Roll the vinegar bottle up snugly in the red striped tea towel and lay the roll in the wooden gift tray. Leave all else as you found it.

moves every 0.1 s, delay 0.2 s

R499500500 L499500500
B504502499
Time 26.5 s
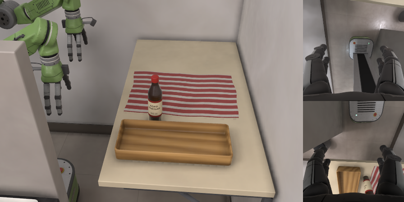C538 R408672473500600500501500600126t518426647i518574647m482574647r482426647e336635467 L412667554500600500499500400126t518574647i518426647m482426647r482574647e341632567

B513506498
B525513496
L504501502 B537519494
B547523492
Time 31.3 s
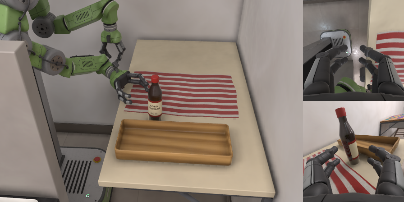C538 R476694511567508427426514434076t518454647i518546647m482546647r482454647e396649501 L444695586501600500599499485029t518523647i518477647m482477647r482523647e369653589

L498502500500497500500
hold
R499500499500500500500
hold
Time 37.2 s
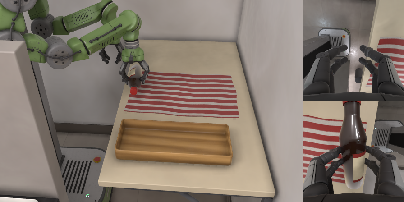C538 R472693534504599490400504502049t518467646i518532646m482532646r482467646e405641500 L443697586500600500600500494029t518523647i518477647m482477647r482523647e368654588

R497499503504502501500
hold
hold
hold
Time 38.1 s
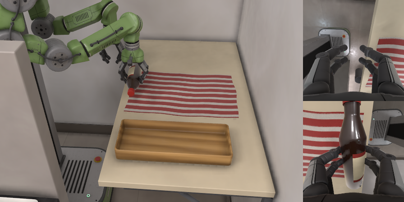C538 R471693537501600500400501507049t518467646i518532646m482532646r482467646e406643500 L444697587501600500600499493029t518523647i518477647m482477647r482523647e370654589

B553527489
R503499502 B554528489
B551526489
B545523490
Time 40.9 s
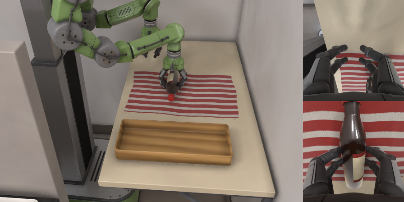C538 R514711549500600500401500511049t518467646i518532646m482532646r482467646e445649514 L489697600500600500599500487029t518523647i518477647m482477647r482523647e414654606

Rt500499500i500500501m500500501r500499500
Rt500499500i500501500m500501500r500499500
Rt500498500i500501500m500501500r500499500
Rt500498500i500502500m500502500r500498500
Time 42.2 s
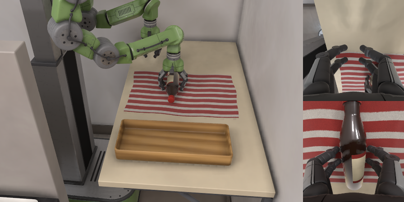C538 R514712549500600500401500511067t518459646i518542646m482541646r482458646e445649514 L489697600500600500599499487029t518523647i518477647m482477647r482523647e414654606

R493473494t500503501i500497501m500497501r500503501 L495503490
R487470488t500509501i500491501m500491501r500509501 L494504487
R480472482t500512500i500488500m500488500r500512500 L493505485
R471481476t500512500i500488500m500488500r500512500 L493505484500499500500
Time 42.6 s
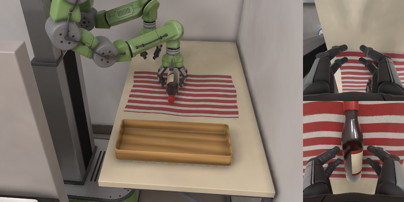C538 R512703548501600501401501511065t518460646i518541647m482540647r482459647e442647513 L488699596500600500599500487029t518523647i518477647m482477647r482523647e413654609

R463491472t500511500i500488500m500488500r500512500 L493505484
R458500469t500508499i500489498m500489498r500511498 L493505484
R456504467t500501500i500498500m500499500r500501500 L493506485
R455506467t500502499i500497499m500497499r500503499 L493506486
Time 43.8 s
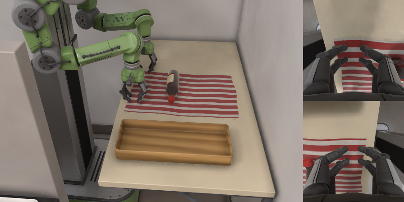C538 R471705517500600500401500511026t518479647i518520646m482521646r482480646e396644498 L482710583500600500599500488029t518523647i518477647m482477647r482523647e414656617

R500512500 L500506500
R500506500
hold
hold
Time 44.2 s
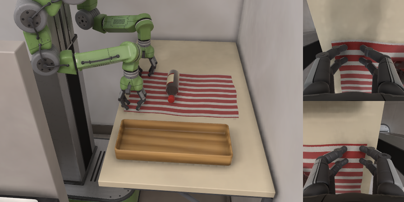C538 R470714516500600500401500511029t518477647i518523647m482523647r482478647e395646498 L482714583500600500599500488029t518523647i518477647m482477647r482523647e413657617

hold
hold
hold
R501500500
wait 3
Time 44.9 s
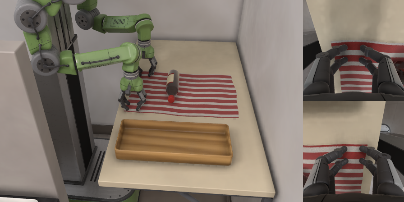C538 R470714516500600500401500511029t518478647i518523647m482523647r482478647e395646498 L482714583500600500599500488029t518523647i518477647m482477647r482523647e413657617

R500499500 L497499501
R500498500i500501500 L494498501
R500499500e500505500 L492499501e497497503
R500501500e500505500 L493501501
R500502500e500503500 L496502501
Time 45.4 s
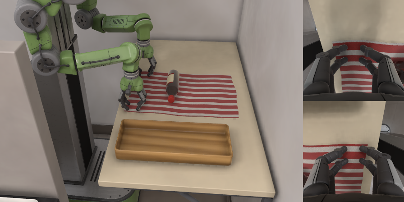C538 R470714516500600500401500511029t518477647i518523647m482523647r482478647e396646498 L481714583500600500599500488029t518523647i518477647m482477647r482523647e412656618

Re500500500 L499501500
hold
hold
hold
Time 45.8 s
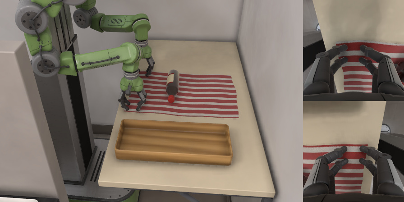C538 R470714516500600500401500511030t518477647i518523647m482523647r482478647e395647498 L479714583500600500599500488029t518523647i518477647m482477647r482523647e411656620

R500501500i500499500 L500501500
R500502500 L500502500
R500503500t500499500 L500503500
L500504500
hold
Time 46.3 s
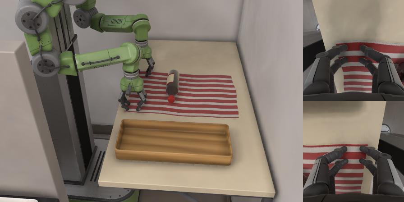C538 R470714516500600500401500511030t518477647i518523646m482523646r482478647e396647498 L479714583501600500599499488029t518523647i518477646m482477646r482523647e411656619

Rt500503500i500498500m500498500r500503500 Lt500497500i500502500m500502500r500497500
Rt500505500i500496500m500496500r500505500 L500503500t500495500i500504500m500504500r500495500
Lt500495500
Rt500505500i500496500m500496500r500505500 L500502500t500495500m500504500r500495500
Rt500505500i500496500m500496500r500505500 Lt500495500i500503501m500504501r500495500
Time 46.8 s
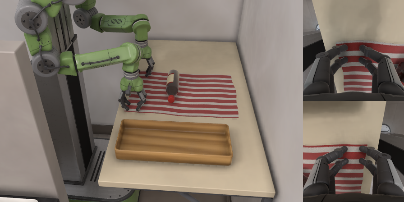C538 R470714516500600500401500511025t518480647i518521646m482521646r482480647e396647498 L479715583501600500599499488024t518520647i518479646m482479646r482521646e411656619

Rt500505500i500496500m500496500r500505500 Lt500495500i500504501m500504501
Rt500505500i500496500m500496500r500505500 L499503500t500495500m500504500r500495500
Rt500505500i500496500m500496500r500505500 Lt500495500i500505500m500505500r500495500
Rt500505500i500496500m500496500r500505500 Lt500495500i500505500m500505500r500495500
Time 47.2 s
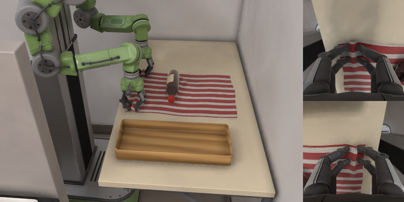C538 R470714516501600500401501511016t518485647i518517646m482517646r482484647e396647498 L479714583501600500599499488017t518515647i518482646m482483647r482517647e411656620

Rt500505500i500496500m500496500r500505500 L500502501t500494500i500505500m500505500r500495500
Rt500505500i500496500m500496500r500505500 Lt500494500i500504500m500505500r500495500
Rt500505500i500496500m500496500r500505500 L499503501t500494500i500505500m500505500r500494500
Rt500505500i500496501m500495500r500506500 Lt500494500i500505500m500505500r500494500
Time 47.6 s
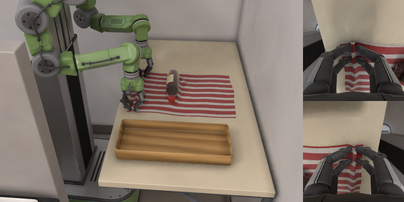C538 R470714516501600500401501511007t518490647i518513646m482513646r482489647e396647498 L479714583501600500599499488007t518510647i518487647m482488647r482512647e411656619

Rt500505500i500496501r500501500 Lt500494499i500505500m500505500r500494499
R498503500t500506500i500495500m500494500r500501499 Lt500499499i500506500m500505500r500493499
Ri500493499m500498499 Li500502499m500506500r500492499
Rt500502499i500493499m500499499 Lm500504499r500497499
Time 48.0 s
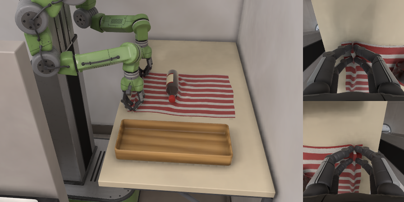C538 R470714516501600500401501511000t518494648i518510647m482512648r482490648e396647498 L479714583501600500599499488000t518506648i518490648m482492647r482509648e411656619

R498503500t500510495i500488495m500488495r500513495 Lt500485493i500517491m500517491r500481490
Rt500521488i500472484m500472485r500528485 L499503500t500475486i500532481m500532479r500467479
Rt500531480i500461472m500459473r500539474 Lt500468479i500542470m500541468r500457467
Rt500532478i500458468m500460471r500539471 Lm500540469r500457468
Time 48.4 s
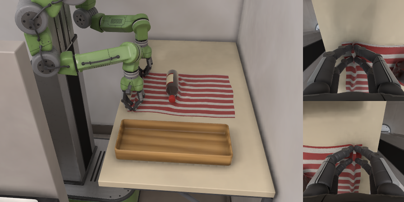C538 R470714517501600500401501511000t518494648i518508648m482509646r482493646e396647497 L479714583501600499599499488000t518506647i518491647m482494647r482509648e411656619

R500501499t500529480i500460470r500539472
Li500540471r500458469
Ri500460470 Li500539472
hold
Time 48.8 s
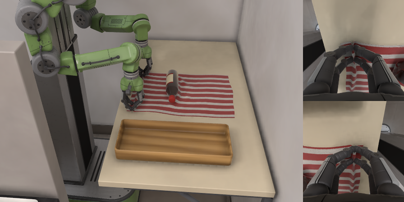C538 R470714516500600500401500511000t518498646i518506647m482508646r482493646e396647498 L479714583501600500599499488000t518506647i518493646m482494647r482508647e411656619

hold
L499502501
R499500500 L499501501
R499497500 L499499501
R500492500e499502500 L500494501
R501487499e500504501 L500488501
R502481499e502504502 L502481501
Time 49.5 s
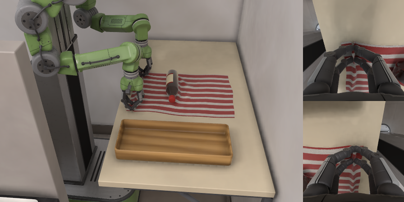C538 R470713516500600500401500511000t518498646i518507647m482508646r482493646e395647497 L479714583500600500599500488000t517506647i518494645m482494647r482508647e411656619

R503477500e504503502 L502478501t501468479
R504476500e506504502 L503477500
R504478500 L504479501
R503484500 L503484501
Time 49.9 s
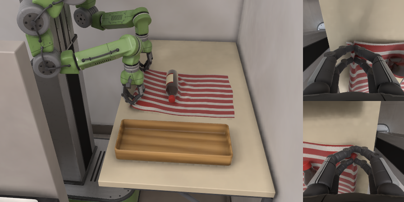C538 R471704516501600500401500511000t518498646i518507647m482508646r482493646e397649498 L480704583501600500599499488000t517506648i518494645m482494647r482508647e412654618

R502489500 L502490501
L500495501
hold
hold
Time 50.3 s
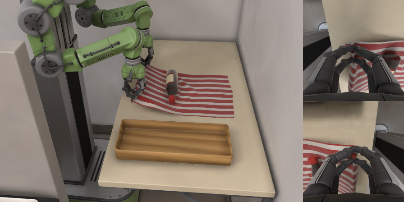C538 R472699516500600500401500511000t518498646i518507647m482508646r482493646e398649499 L481700583501600500599499488000t517506648i518494645m482494646r482507647e413654617

L500500500
hold
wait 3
R503495499 L503496500
R508490499 L508491499500499500500
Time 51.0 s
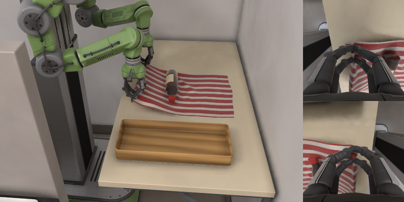C538 R472699516500600500401500511000t518498646i518507647m482508646r482493646e398649499 L481699583500600500599500488000t517506648i518494645m482494646r482507647e414654617

R516482498 L515484499
R523476497 L521478498
R531472496 L529473497500500501500
R538471496 L535473497
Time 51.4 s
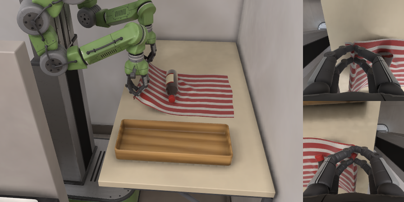C538 R478692515500600500401500511000t518498646i518507647m482508646r482493646e405647501 L487693583500600500599500489000t517506648i518494645m482494646r482507647e419653613

R544476496500500501500 L540477497501500501500
R547483496 L543483496501500501500
R549492495500500502500 L545491496500500502500
R549500495500500504500 L546498496500500503500
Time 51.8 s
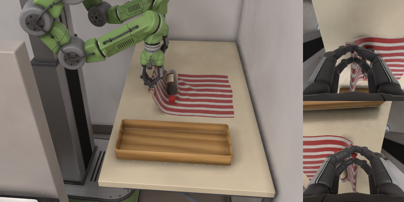C538 R493683514499600500401499511000t518498646i518507647m482508646r482493646e419644505 L500684581498600500599502489000t517506648i518494645m482494646r482507647e431648607

R548510495501500506500 L546507496501500504500
R545519495501500507500 L543515496501500506500
R539528496501500508500e547492501 L538523497501500508500
R531534497501500508500 L532530498501500508500
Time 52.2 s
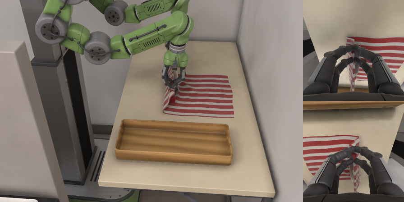C538 R514684511491600501401491511000t518498646i518507647m482508646r482493646e442640507 L519685579492600501599508489000t517506648i518494645m482494646r482507647e451644600

R521539498501500508500 L523535498501500509500
R512541499500500509500 L514537499501500509500
R501538500500500509500 L505535500500500509500
R493533500501500508500 L496532501500500509500
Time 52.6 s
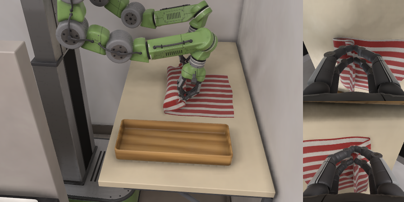C538 R525699510477597503403477511000t518498646i518507647m482508646r482493646e461639507 L531698578477597503597523489000t517506648i518494645m482494646r482507647e469645596

R485526500501500507500 L488526502501499508500
R481518500501500507500 L484520503501500507500m500539470
R480510500500500506500 L483513503501500506500
R483505500500500505500t500528480i500460470m500461472r500538473 L484508504501500505500i500538473m500539471r500460470
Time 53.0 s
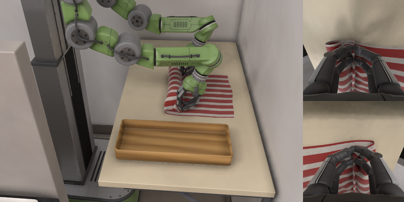C538 R522711510464593504407464510000t518498646i518507647m482508646r482493646e468641507 L529710578464593504593536490000t517506647i518494645m482495646r482507647e476648595

R487503499500500504500t500519487i500470480m500470481r500529482 L488505504501500504500t501477485i500529482m500529480r500469480
R491503498t500501496i500491493m500490494r500509495 L492504503t501495495i500508495m500508494r500490494
Rt500488500i500507499m500506500r500493500 Lt501508499i500492501m500492500r500506500
Rt500487501i500509501m500508501r500490501 L497502502t501510499i500489502m500489501r500509500
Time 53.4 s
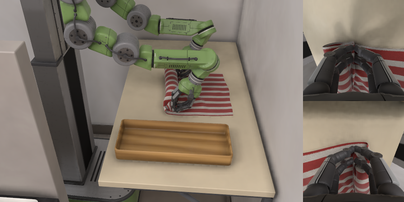C538 R516713511458591505410458510000t518497646i518507646m482508646r482493646e466642506 L524713579458590504590543490000t517507647i518494645m482494646r482507646e476648595

Ri500509502m500510501r500489502 Lt501509500i500488503m500488502r500510501
Rm500506501r500494501 Lt500505500i500493501r500506500
Rm500502500 Lt500503501i500498500m500498500r500502500
Rr500501500 L499500500
